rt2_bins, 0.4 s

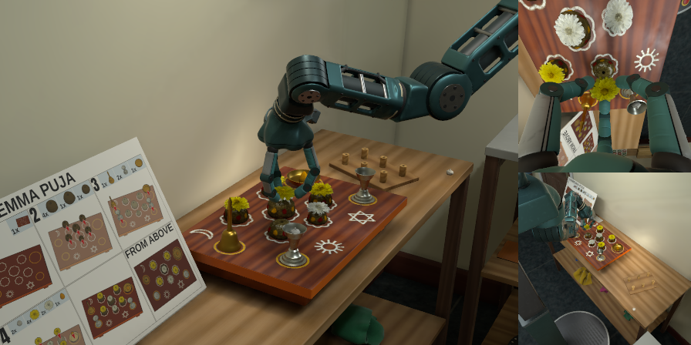R 456 372 162, 0 0 -100, -82 58 0, 36, tips 0 -26 153, 23 14 152, -23 13 153. Base. Camera -166 1531 763, 46 -79 -40, -86 -51 3

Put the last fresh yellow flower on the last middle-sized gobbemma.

0 129 127 106 128 128 128 218 128 128 128 128 128 128 128 128 128 128 128 128
